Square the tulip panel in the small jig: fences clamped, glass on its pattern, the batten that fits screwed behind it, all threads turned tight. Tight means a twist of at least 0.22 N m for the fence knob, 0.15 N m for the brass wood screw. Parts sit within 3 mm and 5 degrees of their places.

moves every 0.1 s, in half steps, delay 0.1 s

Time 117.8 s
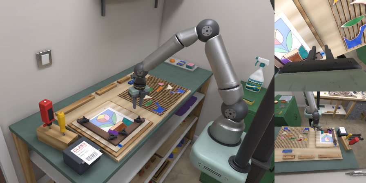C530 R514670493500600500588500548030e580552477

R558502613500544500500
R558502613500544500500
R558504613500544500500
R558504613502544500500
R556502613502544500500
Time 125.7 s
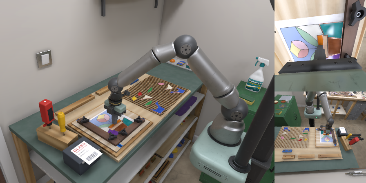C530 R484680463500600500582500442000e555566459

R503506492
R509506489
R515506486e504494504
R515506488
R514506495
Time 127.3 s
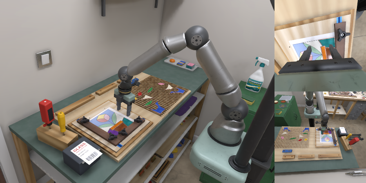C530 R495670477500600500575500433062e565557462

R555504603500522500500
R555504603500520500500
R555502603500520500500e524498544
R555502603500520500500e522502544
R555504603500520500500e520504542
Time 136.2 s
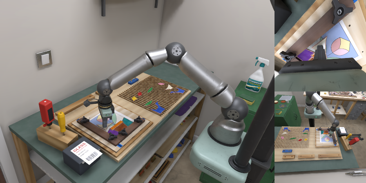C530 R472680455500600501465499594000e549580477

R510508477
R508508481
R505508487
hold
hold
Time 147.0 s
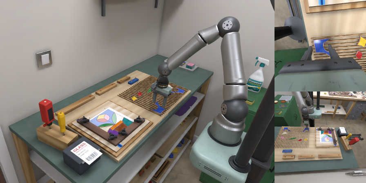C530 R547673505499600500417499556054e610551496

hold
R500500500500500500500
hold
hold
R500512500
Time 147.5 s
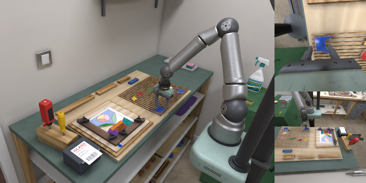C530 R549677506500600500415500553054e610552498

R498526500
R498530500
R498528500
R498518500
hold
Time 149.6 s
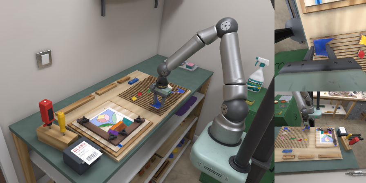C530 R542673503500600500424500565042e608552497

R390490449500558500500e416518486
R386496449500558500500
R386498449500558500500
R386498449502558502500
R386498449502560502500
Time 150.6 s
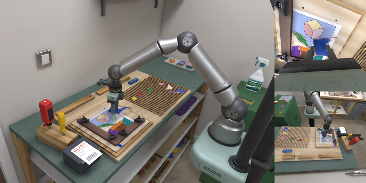C530 R479669475501600500526500596042e561568481

R397506456500554502500
R431528471500536502500
R469548487500516502500
R492534499
hold
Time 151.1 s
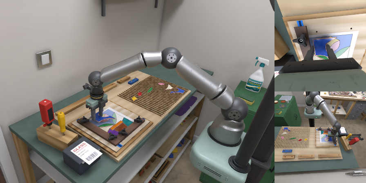C530 R460676466500600500557500582042e544585472

hold
R500500500
R500502500
R500510500
R500520500
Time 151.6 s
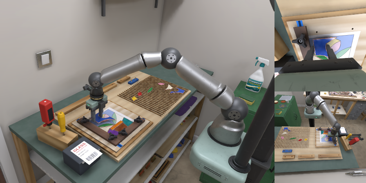C530 R460677466500600500557500582042e544585472

R500520500
R500516500500500500510
R498508500500500500507
hold
R500500500
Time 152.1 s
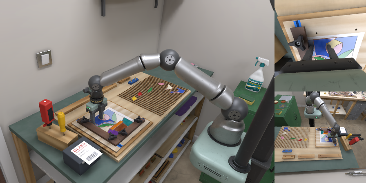C530 R460681466500600500557500582049e543587472

hold
R500492500
R500484500
hold
R500500500
R500504500500500500460
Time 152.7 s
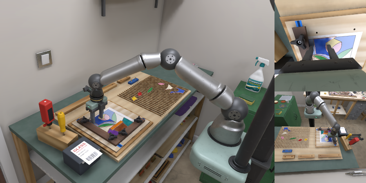C530 R460679466500600500557500582049e543586472

R500502500500500500460
R500500500500500500460
R500500500500500500483
hold
hold
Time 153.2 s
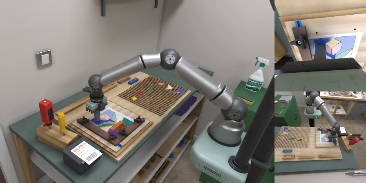C530 R460679466500600500557500582000e543586472

hold
R500506500
R500512500
R498512498
R495508494
R493508489
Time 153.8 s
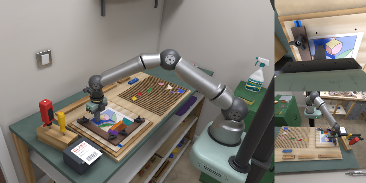C530 R460680466500600500557500582000e543587472

R490508483
R492508483
R496508484
hold
hold
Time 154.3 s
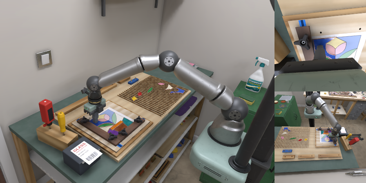C530 R458680463500600500557500582000e542588470

R500508496
hold
R502502496
R502474498
R507442509500504500540
R531440545500516500540
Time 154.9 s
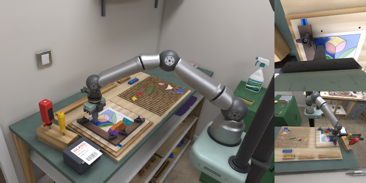C530 R458676462500600500557500582000e542587469

R556464581500528500530e549444543
R568486602500534500500e556448553
R573496605500534500500
R573502605500536500500
R573504607500536500500
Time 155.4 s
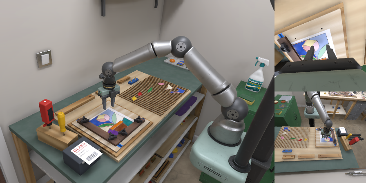C530 R475670486500600500578500563042e555573479

R573504607500536498500
R575504607500536498500
R573502607500536500500e546486540
R573502607500536500500
R573502607500536500500
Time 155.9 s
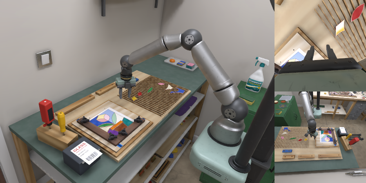C530 R495670517500600500595500532042e568567490

R573504605500536500500
R573504605500536500500
R568506602500534500500
R552522575502524498500
R533536547502516498500
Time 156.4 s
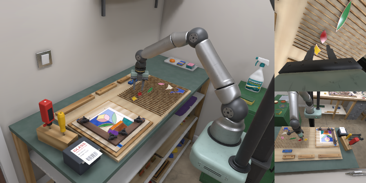C530 R515672545500600500600500499042e578566499

R514526521
R505508506
hold
hold
R498516500
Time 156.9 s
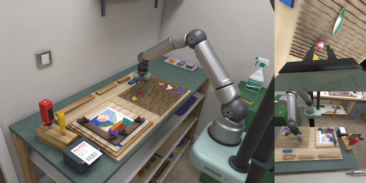C530 R518677549500600500600500494042e578569502

R498530498500498500500
R496532498e497516514
R498526500500498500500e499514514
R500518500e497508508
R498508500e498502502
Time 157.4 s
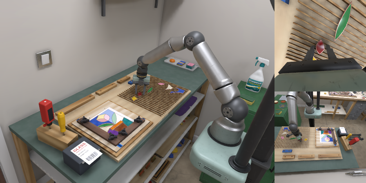C530 R517684549501600500600499495042e577573505

hold
hold
R500500500500500500460
R500500500500500500460
R500500500500500500466
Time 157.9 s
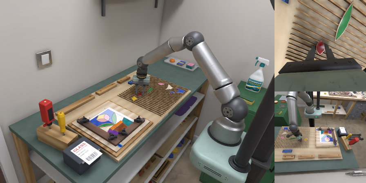C530 R517684549500600500600500495030e576573505

hold
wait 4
R500470498
R495442492500494500500
R476440464500476500500
R455454434500456500500
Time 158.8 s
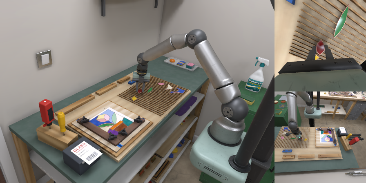C530 R516676548500600501600500500030e578569503

R441474413500442500500
R436488404500436500500
R436498402500434498500
R436498402498434500500
R436498402498434500500
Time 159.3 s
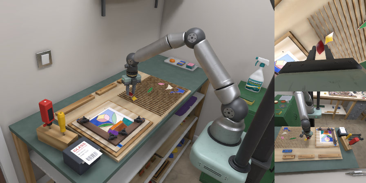C530 R500671522500600501584499555030e573566495

R434496402500434500500e468516483
R434496402500434500500
R436498404500434500500
R434498402500434500500
R434498402500434500500
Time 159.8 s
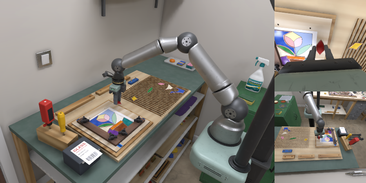C530 R481670495500600500534499594030e564571489

R436502406498436500500
R443510413498442500500
R464530445500462502500
R486546477500484502500
R496534496e491520507
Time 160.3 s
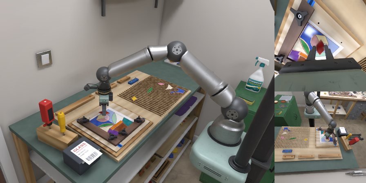C530 R468674474500600500485500599030e551580482

hold
hold
hold
R500510500
R500520500
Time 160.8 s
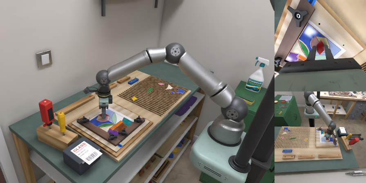C530 R467677474500600500485500599030e550583483

R500520500500498500500
R500514500500498500510
R500508500500500500507
hold
hold
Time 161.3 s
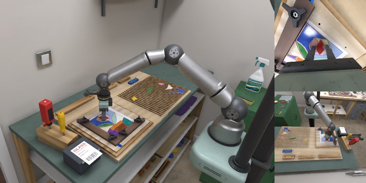C530 R467681474500600500484500599037e549584483

hold
R500492500
R500484500
hold
hold
R500502502500500500464
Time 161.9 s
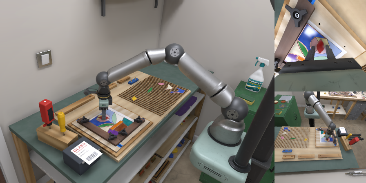C530 R467679474500600500484500599037e549584483

hold
hold
hold
hold
R500506500
R500512498
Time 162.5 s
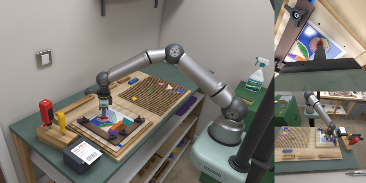C530 R467679474500600500484500599000e549584483

R502510496
R501506492
R498506484
R495506474
R493506475
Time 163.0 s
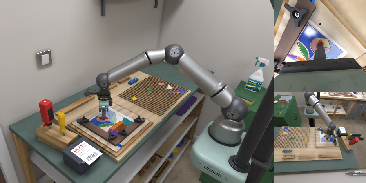C530 R467680473500600500484500599000e549584482

R494508480
hold
R499506494
hold
hold
R500478498
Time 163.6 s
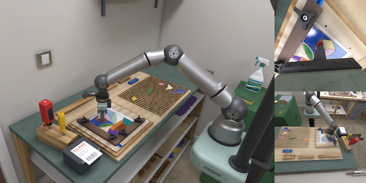C530 R466680469500600500484500599000e548584480

R504450504500504500540
R521444534500520500540
R541458566500536500540
R553478589500548500515e548462535
R559494593500552500500e548470537
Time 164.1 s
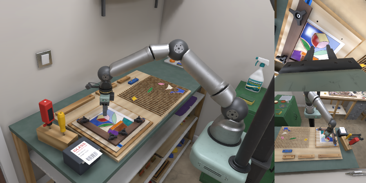C530 R471670476500600500499500600042e554576482

R560504597500554498500
R560504597500554500500
R560504597500554500500
R560504597500554500500
R560504597500554500500
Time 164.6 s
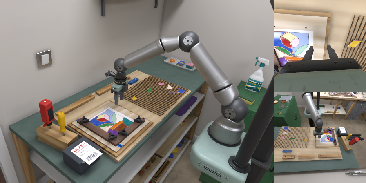C530 R488670503500600500549500587048e567569491

R560504597500554500500
R560504595500552500500e531496529
R555508589500548500500e527500529
R541522564500536500500e513510525
R522536536500522500500
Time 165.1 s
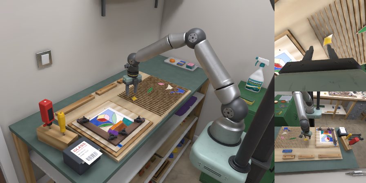C530 R504672529500600500585500552048e575567498

R510526515
hold
R500500500
hold
hold
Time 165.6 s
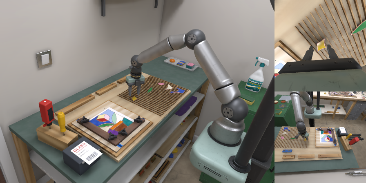C530 R507677534500600500590500544048e576569501

hold
R506512495500502500500
R511526493500504500500
R511532493
R508528495
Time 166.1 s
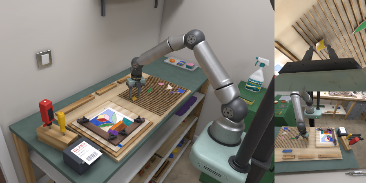C530 R509680533500600500591500542048e575569501

R504518498
hold
hold
R500500500500502500460
R500500500500502500460
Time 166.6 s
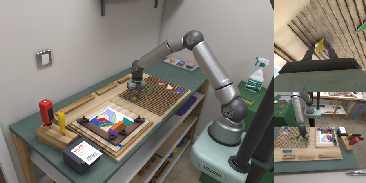C530 R509684533500600500591500542046e575570501

R500500500500500500464
hold
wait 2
R498468498
R493440491500502500500
R472438461500510498500
